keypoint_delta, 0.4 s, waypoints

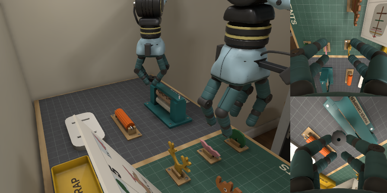R 13 268 634, 1 100 0, 98 -1 -22, 22, tips 19 -19 132, 19 19 131, -19 12 129, -19 -11 129. L 146 217 320, 1 100 0, -89 0 -46, 40, tips 19 28 131, 19 -28 131, -19 -28 131, -19 28 131. Base. Camera 411, -1 46 89, 100 3 0

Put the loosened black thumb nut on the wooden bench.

R399529580533499517462499482t500504499i501493498m500501501r500499500 L500500500t500500500i500500500m500500500r500500500 B500500500
